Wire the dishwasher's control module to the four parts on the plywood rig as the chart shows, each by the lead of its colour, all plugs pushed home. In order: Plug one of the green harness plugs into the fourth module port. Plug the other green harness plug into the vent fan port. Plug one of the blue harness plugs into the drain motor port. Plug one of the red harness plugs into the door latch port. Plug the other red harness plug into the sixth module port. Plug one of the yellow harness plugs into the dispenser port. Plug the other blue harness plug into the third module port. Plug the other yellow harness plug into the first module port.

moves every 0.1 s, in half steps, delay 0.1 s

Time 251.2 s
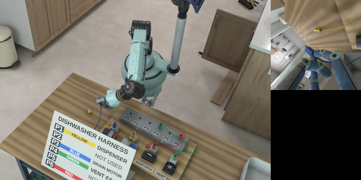C547 R480790498432571521487516402014t500528601i508498641m492498642e524723566

R585470496431494522500
R588480494428492512500
R588490494427490501500
R588496494428486491500
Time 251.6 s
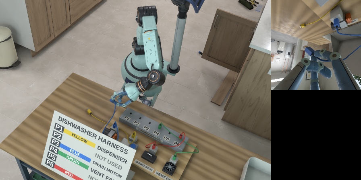C547 R498784496422560482493463408014t500528601i508498641m492498642e531711583

R590500493431486480500
R590502493434486470500
R595504493438484461500
R598508490446484456500
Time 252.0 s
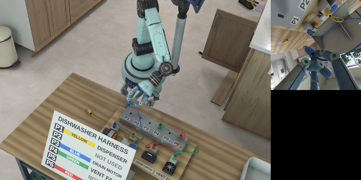C547 R519784493435553445491423437014t500528602i508498641m492498642e532705595

R604516489456484449500
R600530487467484452500
R574552489485490465500
R545572493502494480500
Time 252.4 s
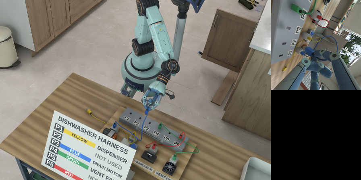C547 R541789491461551423469414459014t500528601i508498641m492498642e532704599

R522570493507496493500
R505556497509498499500
R500530500506500501500
hold
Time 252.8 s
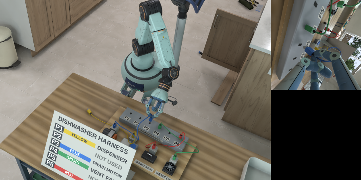C547 R546802490465557425465418454014t500528601i508498641m492498642e535707591

hold
hold
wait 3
R497506502502498499500
R495512503505496497500
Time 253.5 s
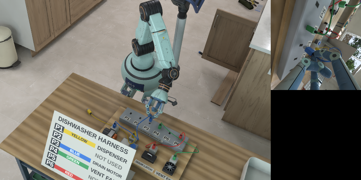C547 R546802490465557426466418454014t500528601i508498641m492498642e536707590

R497512502
R498510501
R500510500
R500510500
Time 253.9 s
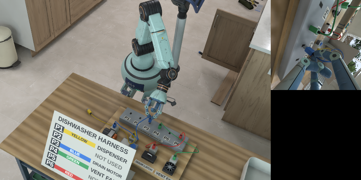C547 R545805490467559426465420452014t500528601i508498641m492498642e535707590

R501508502
R501508502
R501508502
R500508500
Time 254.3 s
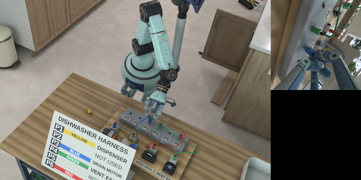C547 R545806491467559426465419452014t500528601i508499642m492499642e536708589

R500506500
hold
hold
R503508501
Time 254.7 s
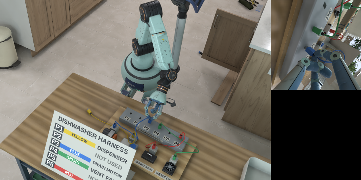C547 R545807491466559426465419452014t500528601i508500642m492500642e536708589

R507512503
R505516504t500500501
R502520503t500500499
R502524503i484495490m517494489
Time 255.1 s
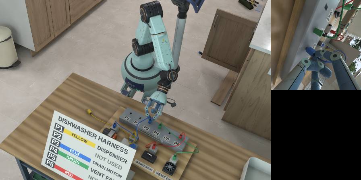C547 R546808491466558426465419452014t500528602i508501642m492502643e537708588

R504526502t500500499m517491488
R505530504i483493489
R503528505t500500501i483494490m517491489
hold
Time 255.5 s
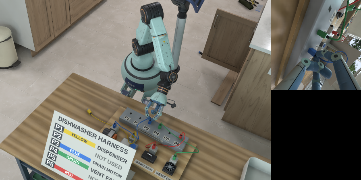C547 R546811492466558426465419453017t500528601i509505643m492507643e538709586

R499520498
R499506494
R496494490
R496488490
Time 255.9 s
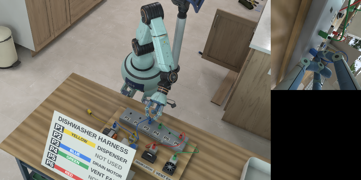C547 R546811493466558426466419453018t500528602i509506644m492509644e538709587

R497488492
R500492496t500500499i484498491m517495489
Ri485501492m517497490
R500496500i486502493m517499490
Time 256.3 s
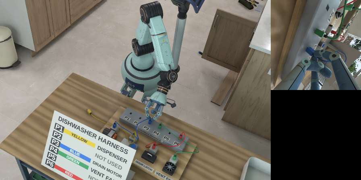C547 R546809491467559426465420452013t500528601i507498642m492500643e537708588

Rt500500501
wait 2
Rt500500501i512507502m490506500
R500498500i510506500m491505499
Ri509506499m491505499
Rt500500499i509507502m492506502
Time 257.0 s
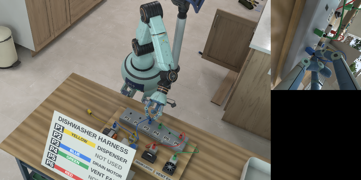C547 R546808491467559426465420452020t500528602i512502642m488503642e537708588

Ri503505504m498504504
Ri499503504m501503504
Ri497501503m503501503
Ri496501502
